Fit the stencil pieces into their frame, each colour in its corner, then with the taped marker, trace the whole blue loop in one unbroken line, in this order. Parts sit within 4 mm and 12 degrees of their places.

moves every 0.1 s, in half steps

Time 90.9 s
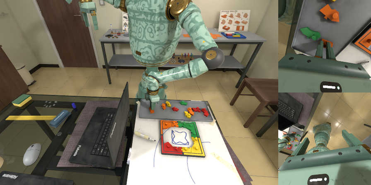C539 R428550466499600500434499575110e403498534 L518656402500600500523500403011e578565386

L500502500
L500498500
L500482500
L501462497500496500500
L504444488500472500500
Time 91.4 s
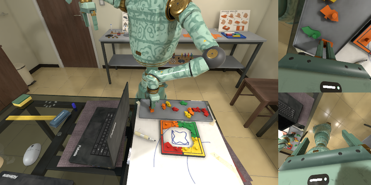C539 R428550466499600500434499575110e403498534 L518653401500600500524500403011e579563385

L511440472500446500500
L517458459500426500500
L518480449500412500500
L517494447500408500500
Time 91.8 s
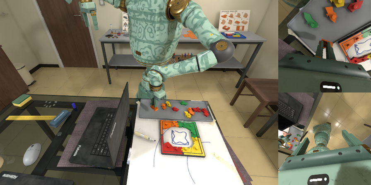C539 R428550466499600500434499575110e403498534 L521644393500600500569500427011e585556384

L517498452500408500500
L517498455500408500500
L515500456498408501500
L516500457498408501500
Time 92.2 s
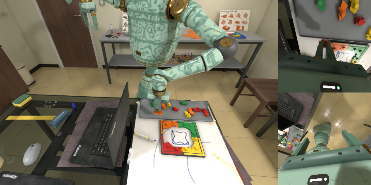C539 R428550466499600500434499575110e403498534 L524644383500600500599500488011e587553384

L516500457500410500500
L516498457500410500500
L515498456500408500500
L515498456500406500500
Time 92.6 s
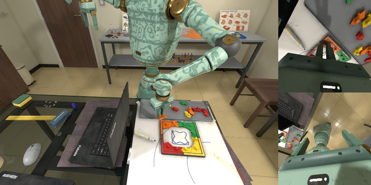C539 R428550466499600500434499575110e403498534 L528644374500600500585500553011e589552384

L517500455500408500500
L516500450498408501500
L518502449498410501500
L518518449500410500500e491502496
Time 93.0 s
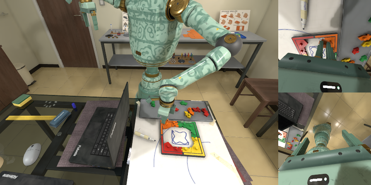C539 R428550466499600500434499575110e403498534 L531644363500600500532500595011e589551384

L515536456500418500500
L508542471498448501500
L505538490498482501500
L502524499
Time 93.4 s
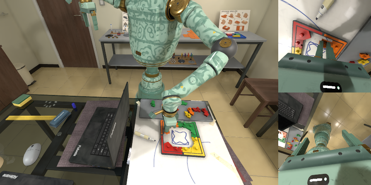C539 R428550466499600500434499575110e403498534 L534652356500600500492500600011e586555384

L501512502
hold
L500500500500500500500
hold
hold
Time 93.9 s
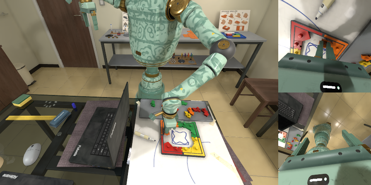C539 R428550466499600500434499575110e403498534 L534654357500600500492500600011e585556384

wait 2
L500500500500498500500
L498502501
L498506501
L500508500
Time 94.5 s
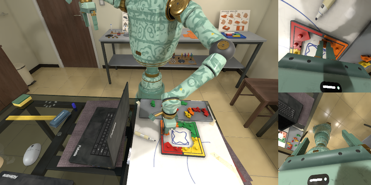C539 R428550466499600500434499575110e403498534 L533655357500600500491500600011e584557384

L498508501500498500500
L497508502
L499506503
L501506502
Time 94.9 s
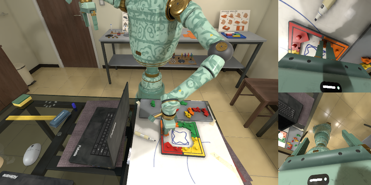C539 R428550466499600500434499575110e403498534 L533657357500600500491500600011e584558384

L501504502
L501504502
L500502500
hold
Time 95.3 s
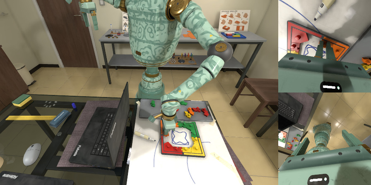C539 R428550466499600500434499575110e403498534 L533658357500600500491500600011e583558384

hold
hold
L501500502500500500510
L501500502500500500508
hold
